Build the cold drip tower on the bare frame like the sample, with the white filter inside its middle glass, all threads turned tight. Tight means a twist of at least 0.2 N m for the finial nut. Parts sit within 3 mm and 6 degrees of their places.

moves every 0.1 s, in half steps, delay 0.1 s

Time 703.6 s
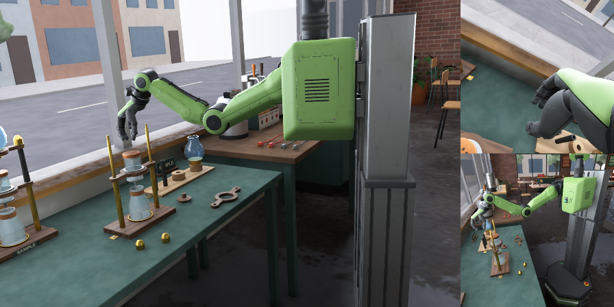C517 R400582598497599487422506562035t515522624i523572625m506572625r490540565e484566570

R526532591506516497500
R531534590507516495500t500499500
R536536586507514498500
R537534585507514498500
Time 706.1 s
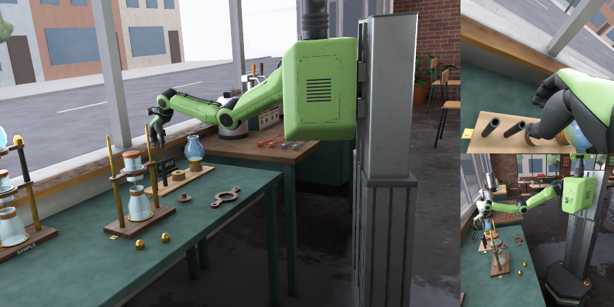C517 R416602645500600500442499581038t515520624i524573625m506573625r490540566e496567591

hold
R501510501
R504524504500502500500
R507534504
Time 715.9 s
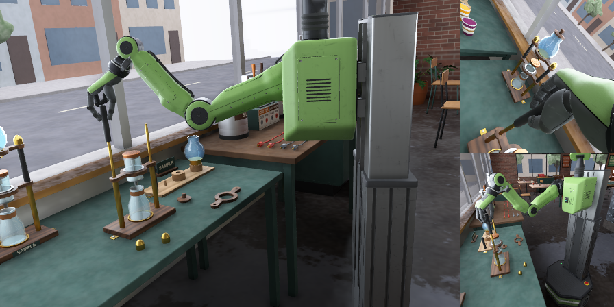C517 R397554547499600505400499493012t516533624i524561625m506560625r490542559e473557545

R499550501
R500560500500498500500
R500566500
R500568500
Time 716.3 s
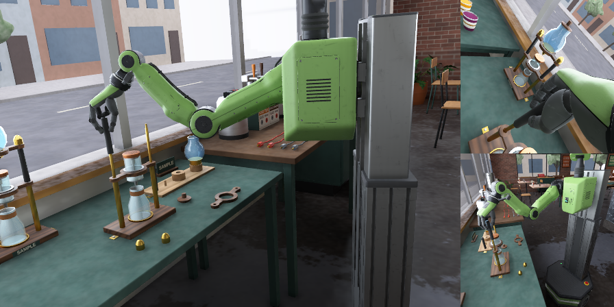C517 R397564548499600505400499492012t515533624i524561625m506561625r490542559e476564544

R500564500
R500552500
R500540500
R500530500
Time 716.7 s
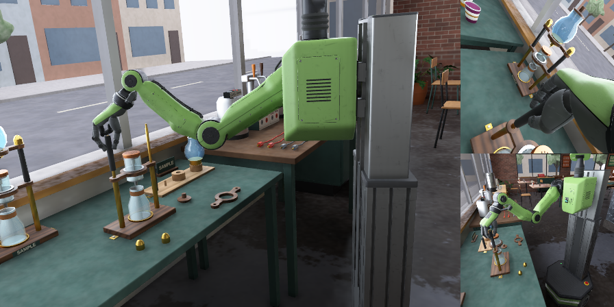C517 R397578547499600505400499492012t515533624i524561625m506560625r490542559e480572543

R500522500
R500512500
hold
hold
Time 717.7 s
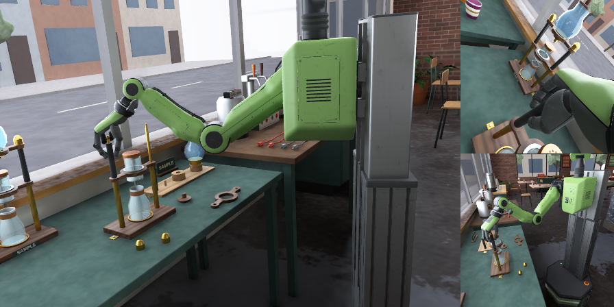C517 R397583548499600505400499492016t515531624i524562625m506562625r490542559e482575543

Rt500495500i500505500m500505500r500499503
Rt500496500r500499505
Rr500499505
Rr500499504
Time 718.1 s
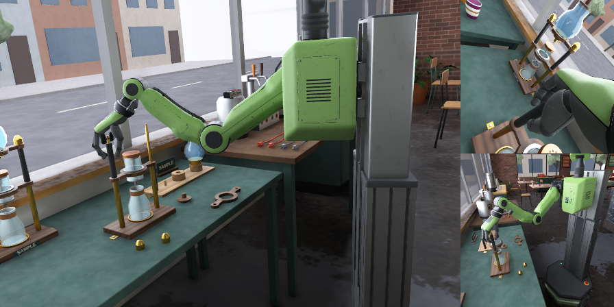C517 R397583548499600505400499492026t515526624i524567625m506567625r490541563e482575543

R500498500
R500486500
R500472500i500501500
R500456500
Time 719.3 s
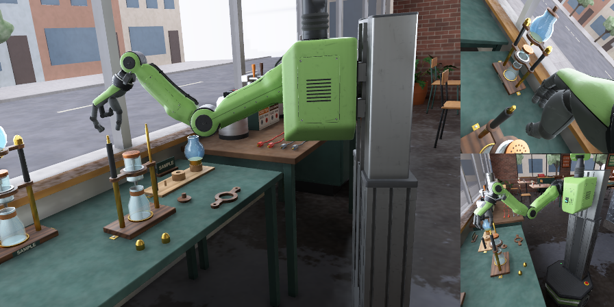C517 R396564559500600505400500505037t515521624i524573625m506573625r490540566e476563551

R505540593500530500500
R508542593499528499500
R510544593500528500500
R515546591500526500500
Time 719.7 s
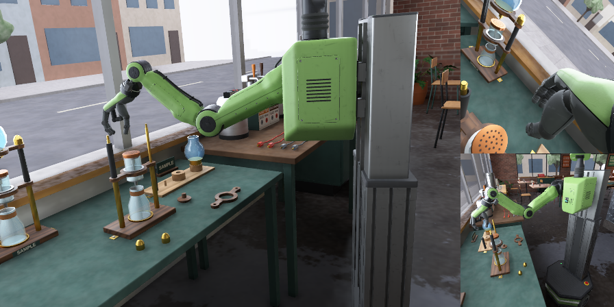C517 R397573580501600503404500527038t515521624i524573625m506573625r490540566e479566562

R517548588499526499500
R516548587499526499500
R519550587500526500500
R519552587500526500500
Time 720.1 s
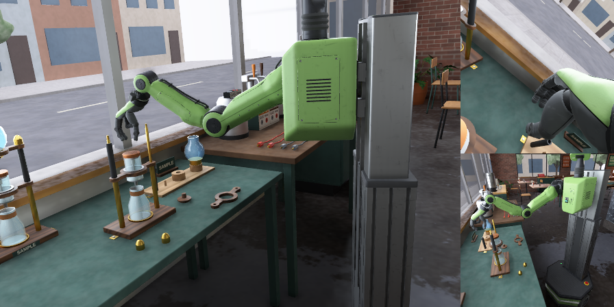C517 R401583599503600502411502546038t515521624i524573625m506573625r490540566e484568571

R520554585499526501500
R521552584499524501500
R521554581500524503500
R521552573500520503500
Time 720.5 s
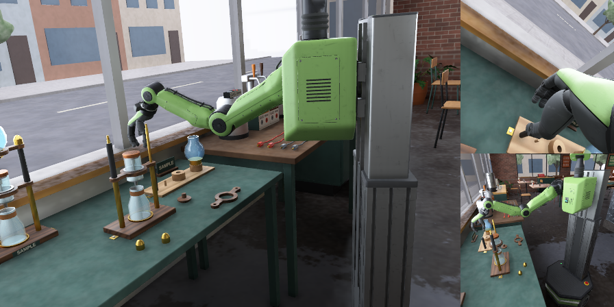C517 R405595617503600500422502562038t515521624i524573625m506573625r490540566e489569579

R519552563500518503500
R515550546500512503500
R511546529501508501500
R508536515
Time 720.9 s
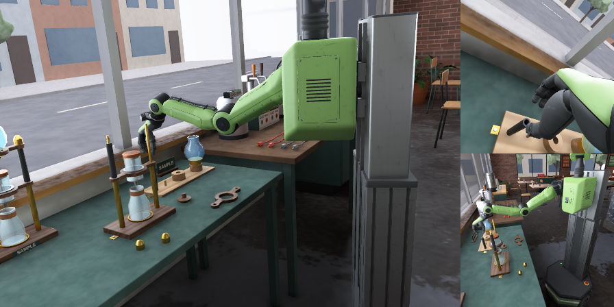C517 R408607631501600500431501572038t515521624i524573625m506573625r490540566e492569584

R503524506
R500512500
R500504497500500500500
hold
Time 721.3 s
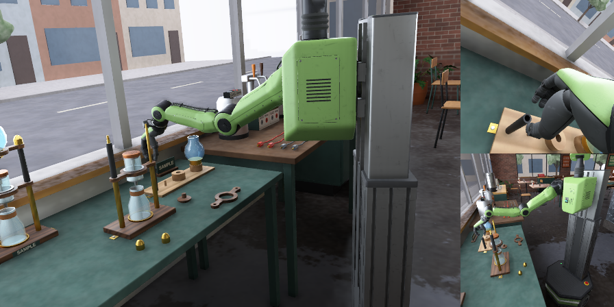C517 R409613633500600500432500573038t515521624i524573625m506573625r490540566e493570584

R500498500
R500502500
R500512500
R500524500501498501500
R500540500
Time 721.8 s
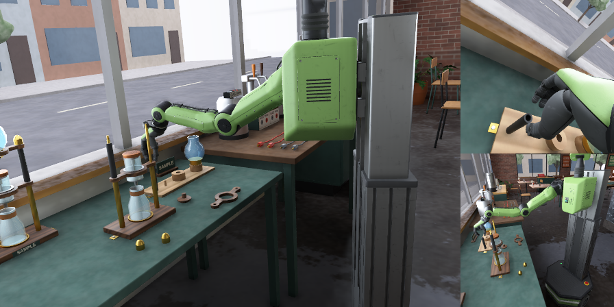C517 R409614633500600500432500573038t515521624i524573625m506573625r490540566e494571584

R500552500500496500500
R500554500
R499546499500496500500
R500534497
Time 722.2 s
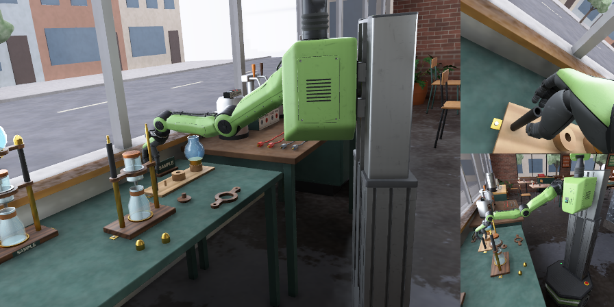C517 R409624633500600500430500572038t515521624i524573625m506573625r490540566e493571583

R500522500
R500510500
R500502500
hold
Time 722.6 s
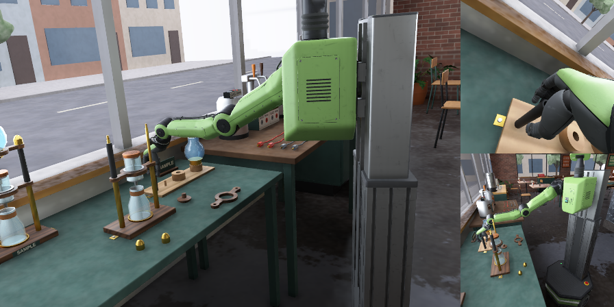C517 R409629633500600500429500571038t515521624i524573625m506573625r490540566e492571583

Rt500504500i500497500m500496500
Rt500505500i500496500m500495500
Rm500495500
Rt500504500i500496500m500495500
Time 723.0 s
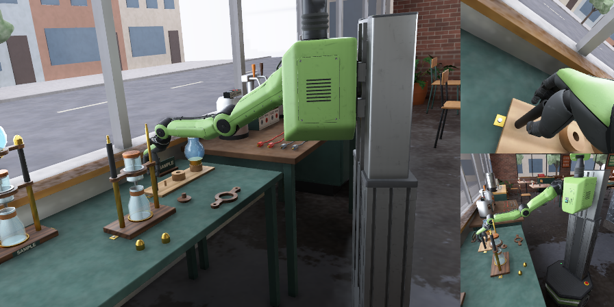C517 R409629633500600500429500571030t515525624i524570625m506569625r490540566e492571583

Rt500504500i500496500m500495500
Rt500504500i500496500m500495500
Rt500504500i500496500m500495500
Rt500504500i500496500m500495500
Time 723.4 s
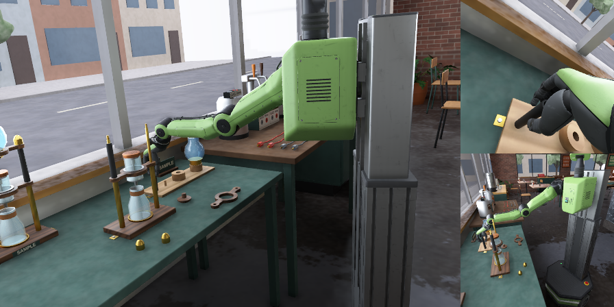C517 R409629633500600500429500571021t515529624i524566625m506563625r490540566e492571583

Rt500504500i500496500m500495500
Rt500504500i500496500m500495500
Rt500499500i500496500m500500499
Ri500496500m500501499
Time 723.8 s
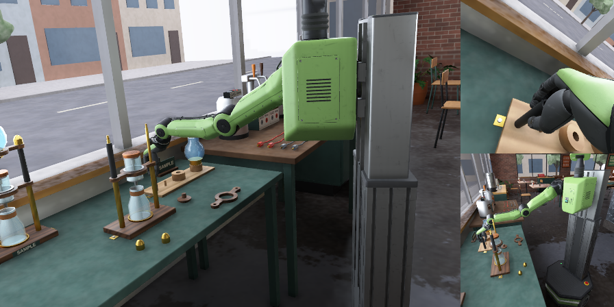C517 R409629633500600500429500571014t515532625i524561625m507559626r490540566e492571583

Rt500503499i499500500m500498499
Rt501509498i499500499m500495499r500500499
Rt501508498r500500497
Rt500506499i500498500
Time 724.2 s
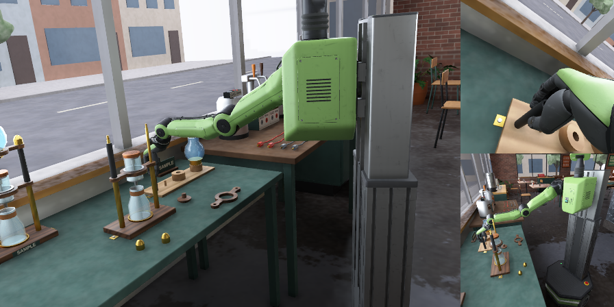C517 R409629633500600500429500571013t515532624i524561625m507559625r490540565e492571583

Rm500497499r500500497
Rr500501498
Ri499498499
hold
hold
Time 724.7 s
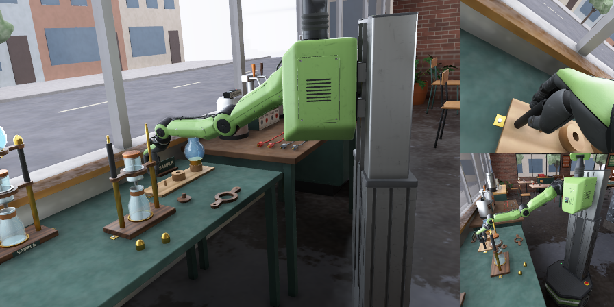C517 R409629633500600500429500571013t515532625i523561625m507559625r490541561e492571583

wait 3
R499490499
R499478499r500500499
R500462500500502500500m499496499
R500450500500504500500
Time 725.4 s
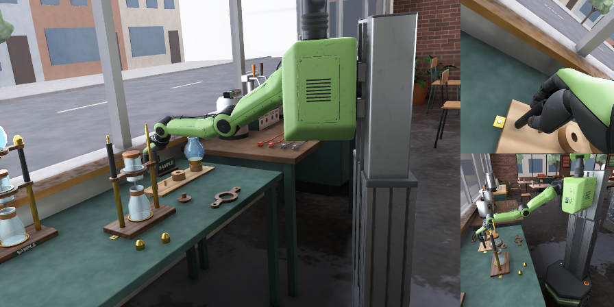C517 R409626633500600500430500571013t515532625i523561625m507559625r490541561e493571583

R500448500500504500500
R500450500
R500460500500502500500t499506498r500501499
R500472500
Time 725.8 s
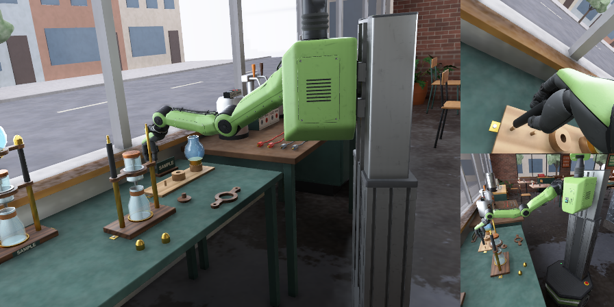C517 R409616633500600500431500572012t515532625i523561625m506558626r490541560e493571584

R500484500m500496498
hold
hold
hold
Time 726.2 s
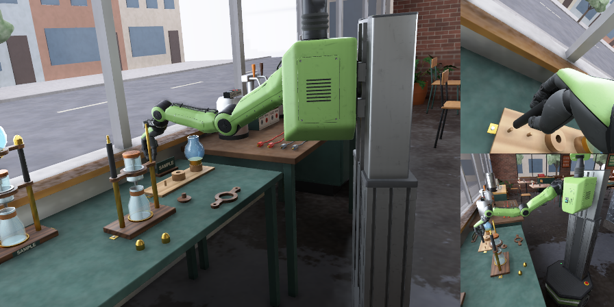C517 R409612633500600500432500573012t515532624i523561625m506558625r490542559e493570584

R500498500
R500490500e500492500
R500480500e500480500
R500470500e500468500
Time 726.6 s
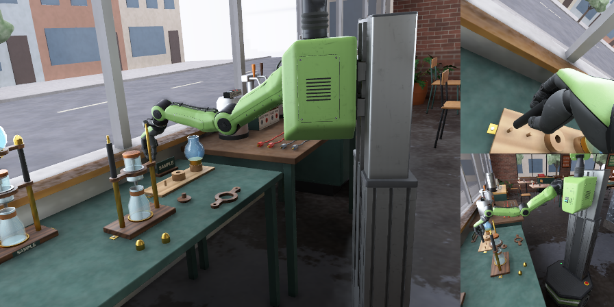C517 R409610633500600500432500573012t515532624i523561625m506558625r490542559e493568585

R501462499e500462500
R501454499e500458500
R501446499e500456500
R500448500e499456501
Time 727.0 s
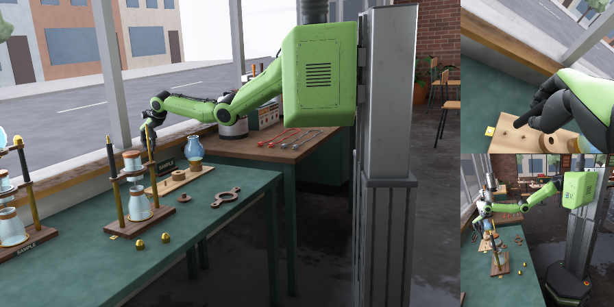C517 R409602633500600500432500573012t515532624i523561625m506558625r490542559e493562585

R500454500e499458501
R500460500e500460500
R500462500e500460500
R500460500e500460500
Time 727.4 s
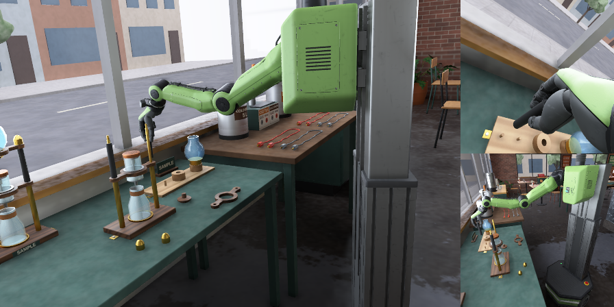C517 R409591633500600500432500573012t515532624i523561625m506558625r490542559e493550585

R501460499e500460500
R500458500e500458500
R500458500e500458500
R500460500e500460500
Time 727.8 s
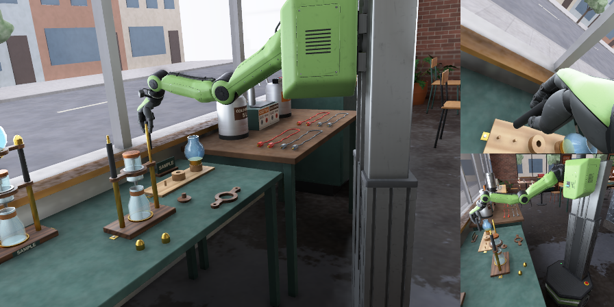C517 R409583633500600500432500573012t515532624i523561625m506558625r490542559e493543585

R501460499e500460500
R501458499e500458500
R500454500e500456500
R500458500e500458500
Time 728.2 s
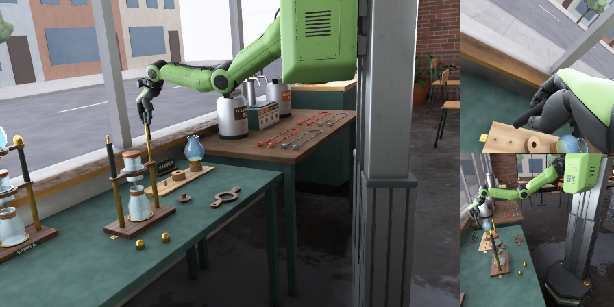C517 R409573633500600500432500573012t515532624i523561625m506558625r490542559e493534585

R500460500e500458500
R500458500e500458500
R500454500e500458500
R500458500e500460500
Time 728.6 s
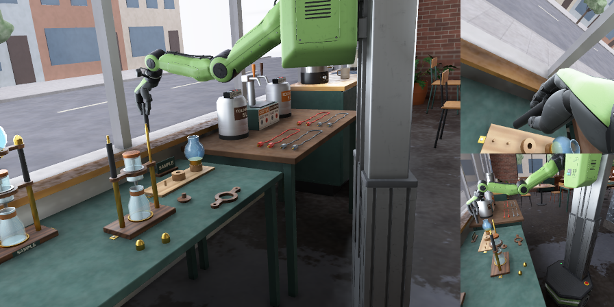C517 R409564633500600500432500573012t515532624i523561625m506558625r490542559e493525585

R501464499e500462500
R501470499e501462499
R500480500e501472499
R500492500
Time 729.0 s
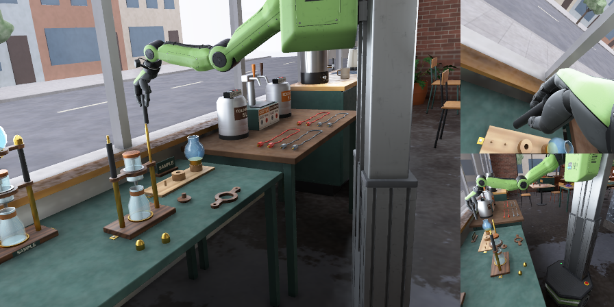C517 R409557633500600500432500573012t515532624i523561625m506558625r490542559e493516585

hold
hold
hold
hold
R499494489
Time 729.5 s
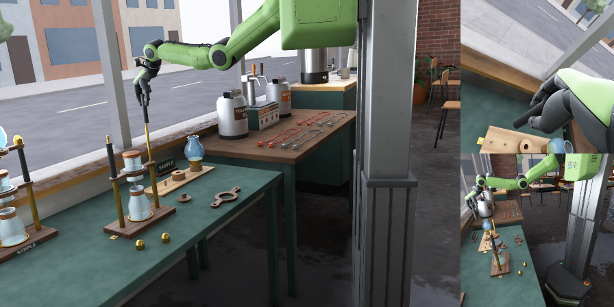C517 R409557633500600500432500573012t515532624i523561625m506558625r490542559e493515584

R497490476500496500500
R498488460500492500500
R499486448500490500500
R500480435499488499500
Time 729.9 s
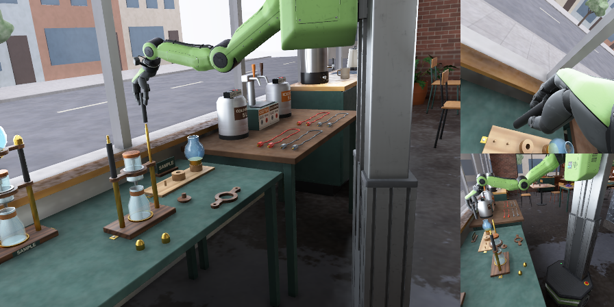C517 R409554627500600501429499570012t515532624i523561625m506558625r490542559e495519582

R503474425499486499500
R510470415500484500500
R515468409500482500500
R521468408500482500500
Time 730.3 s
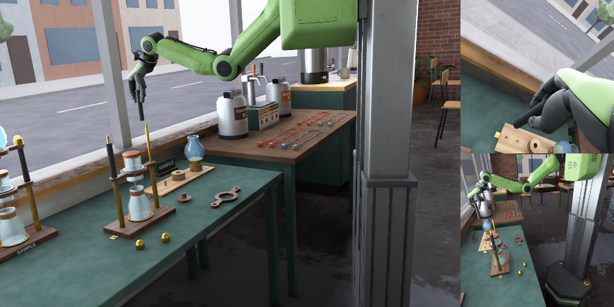C517 R410550613500600501423500563012t515532624i523561625m506558625r490542559e497524577

R527470411499482499500
R528476418499482499500
R527480425499484499500
R524490441497488500500
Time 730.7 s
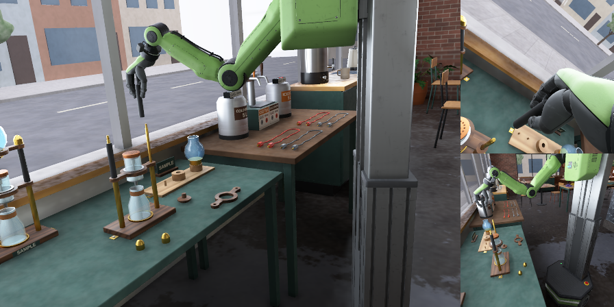C517 R415543594500600501415499552012t515532624i523561625m506558625r490542559e500531570

R519502455497490500500
R511512475
R504518490
hold
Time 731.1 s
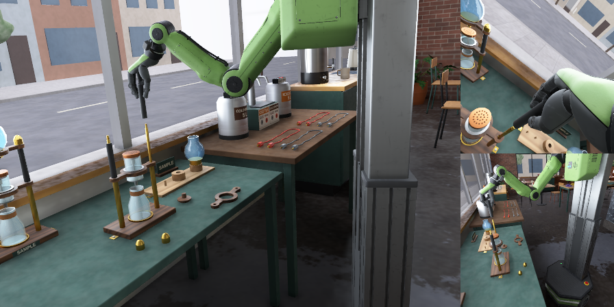C517 R420543584499600500411500546012t515532624i523561625m506558625r490542559e502536565

hold
R497500500
hold
R500500500501498501500
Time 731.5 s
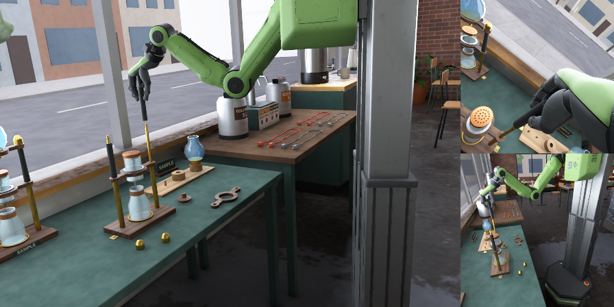C517 R420545584500600499411500546012t515532624i523561625m506558625r490542559e503536565

R501500499504496501500
R503502500504494501500
R501504501506492503500
R500508500507492501500
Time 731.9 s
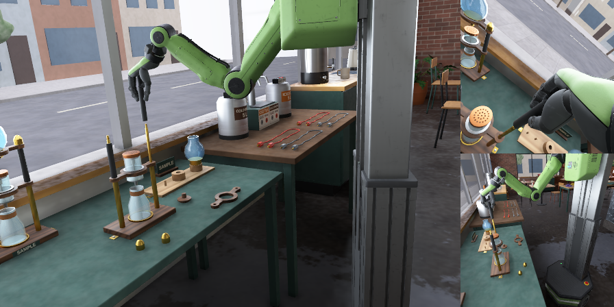C517 R420545584499600501410498543012t515532624i523561625m506558625r490542559e504537565

R500514500
R501518499
R501518499500500500500
R500518500
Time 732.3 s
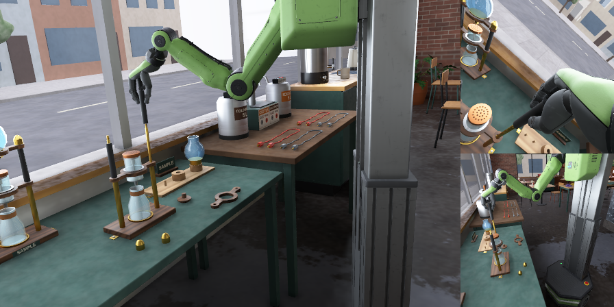C517 R420549584498600504408497540012t515532624i523561625m506558625r490542559e506539564

R500520500
R500520500
R500512500
hold
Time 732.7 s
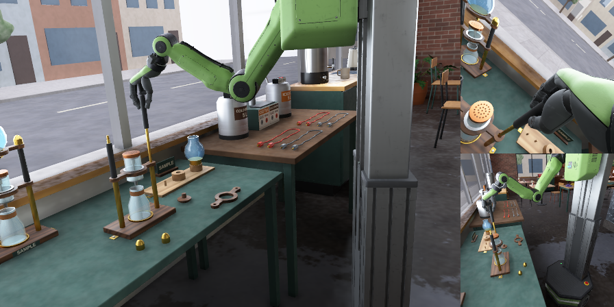C517 R420552584498600504408497540012t515532624i523561625m506558625r490542559e507540564

hold
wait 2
R500510500
R500524500
R499540499500498500500
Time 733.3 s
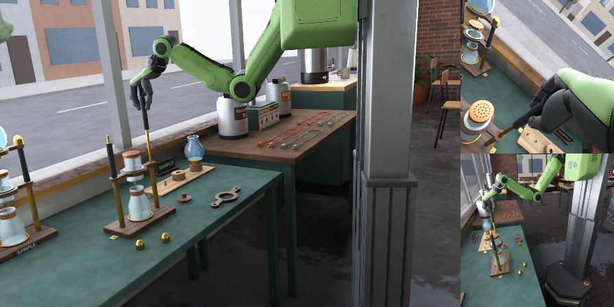C517 R420554584498600504408497540012t515532624i523561625m506558625r490542559e508540564

R499552499
R500562500500498500500
R500566500
R500566500500498500500
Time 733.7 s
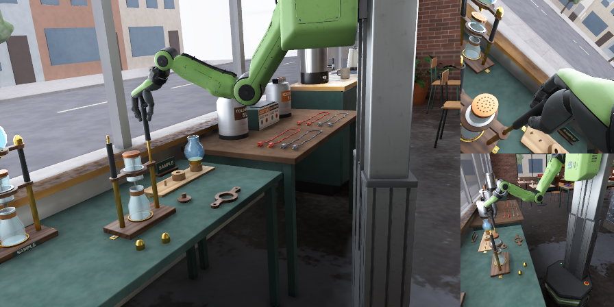C517 R420566584498600504408497538012t515532624i523561625m506558625r490542559e512543562

R500562500501498501500
R500554500501498501500
R500542500500498500500
R500530500
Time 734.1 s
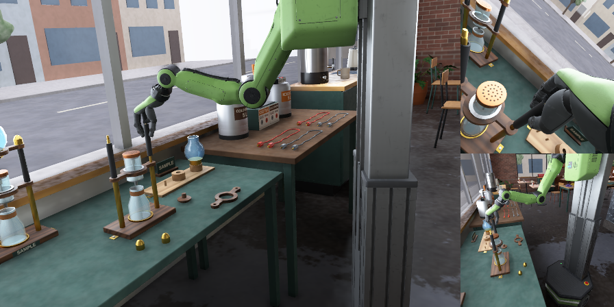C517 R420579584498600504407497537012t515532624i523560625m506558625r490542559e515545561

R500522500
R500512500
hold
hold
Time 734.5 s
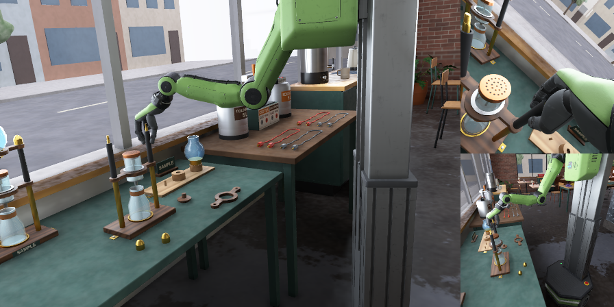C517 R420583584498600504407497537012t515532624i523560625m506558625r490542559e515545561

Rt500503499i500499500m500498499
Rt500499500i500499500m500499500
Rt500498500i500502500m500502500
Rt500497500i500503500m500503500
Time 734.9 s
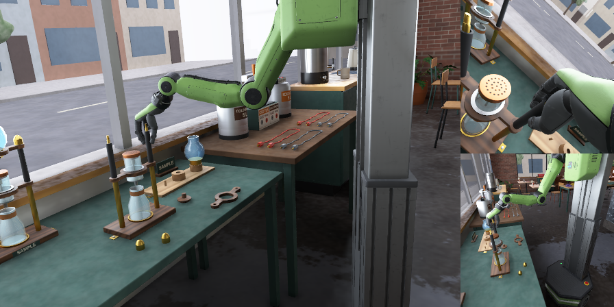C517 R420583584498600504407497537013t515531624i523561625m506558625r490542559e515545561

Rt500497500i500505500m500504500
Rt500495500i500506500m500509500r500499502
Rr500499504
Rr500499505
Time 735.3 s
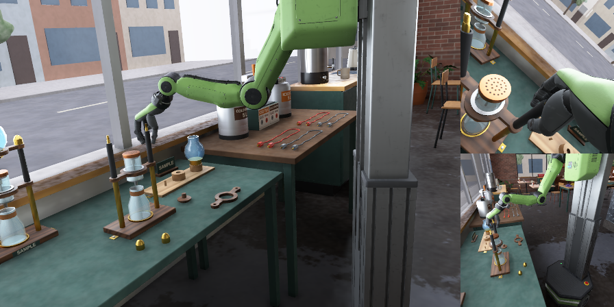C517 R420583584498600504407497537025t514526624i523566625m506565625r490541560e515545561

Rt501500500r500499504
hold
R500492500
R500480500r500500501
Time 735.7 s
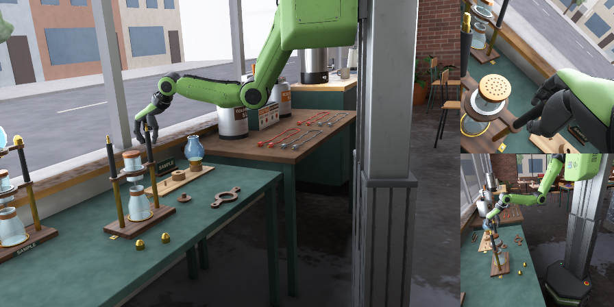C517 R420583584498600504407497537028t515525624i523568625m506568625r490540565e515545561

R500464500
R499448499500502500500
R499432499
R500418500500504500500
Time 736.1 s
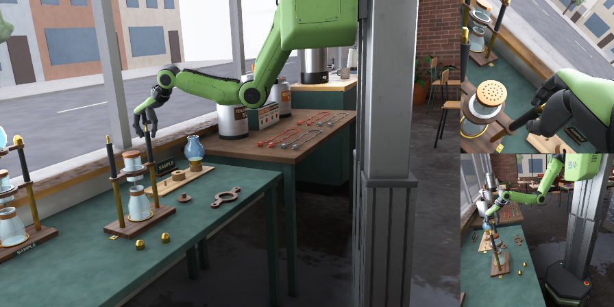C517 R420576584498600504407497537028t515526624i523568625m506568625r490540566e514544561

R506448508500506500500t500491500i500509500m500508500
R520512523500508500500t500483500i500517500m500517500
R531564534501510501500t500476500i500524500m500523500
R539586538500512503500t500474500i500525500m500526500
